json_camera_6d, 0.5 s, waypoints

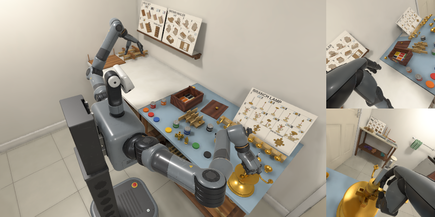R 422 302 907, 9 72 69, 51 56 -65, 0, tips 17 36 107, 25 56 109, 6 45 63, -14 43 57. L -213 -407 1334, -4 77 63, -93 20 -31, 96, tips 17 13 122, 29 -106 123, 6 -107 125, -18 -107 121. Base. Camera 966, 5 -77 -63
{"right": {"position": [0.422, 0.302, 0.907], "rotation": [0.856, -0.408, 0.317, 0.510, 0.563, -0.650], "gripper": 0.000, "thumb": [0.017, 0.036, 0.107], "index": [0.025, 0.056, 0.109], "middle": [0.006, 0.045, 0.063], "ring": [-0.014, 0.043, 0.057]}, "left": {"position": [-0.213, -0.407, 1.334], "rotation": [0.363, 0.605, -0.709, -0.931, 0.199, -0.306], "gripper": 0.096, "thumb": [0.017, 0.013, 0.122], "index": [0.029, -0.106, 0.123], "middle": [0.006, -0.107, 0.125], "ring": [-0.018, -0.107, 0.121]}, "base": [0.000, 0.000, 0.000]}

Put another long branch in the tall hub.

{"right": {"position": [0.421, 0.308, 0.912], "rotation": [0.856, -0.408, 0.317, 0.509, 0.563, -0.651], "gripper": 0.000, "thumb": [0.021, 0.053, 0.097], "index": [0.024, 0.038, 0.095], "middle": [0.006, 0.045, 0.063], "ring": [-0.013, 0.043, 0.056]}, "left": {"position": [-0.213, -0.407, 1.334], "rotation": [0.363, 0.604, -0.709, -0.931, 0.198, -0.308], "gripper": 0.096, "thumb": [0.017, 0.013, 0.122], "index": [0.029, -0.106, 0.123], "middle": [0.006, -0.107, 0.125], "ring": [-0.018, -0.107, 0.121]}, "base": [0.000, 0.000, 0.000]}
